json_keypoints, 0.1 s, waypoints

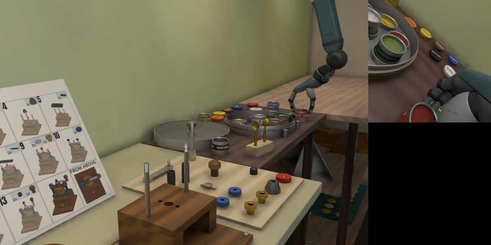R 421 -45 906, 0 0 -100, 99 -17 0, 48, tips 15 14 125, 24 77 126, 6 77 126. Base. Camera 160 1484 1250, 45 -86 -26, -89 -46 -1
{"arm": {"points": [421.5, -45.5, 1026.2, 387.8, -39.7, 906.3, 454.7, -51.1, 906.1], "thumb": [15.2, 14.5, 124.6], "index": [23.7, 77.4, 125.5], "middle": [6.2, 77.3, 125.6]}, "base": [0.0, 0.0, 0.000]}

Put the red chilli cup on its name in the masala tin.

{"arm": {"points": [421.5, -45.7, 1026.7, 394.6, -41.7, 906.8, 447.0, -50.2, 906.6], "thumb": [15.7, 21.8, 123.6], "index": [23.6, 74.2, 125.4], "middle": [6.2, 73.4, 124.7]}, "base": [0.8, 0.0, 0.000]}
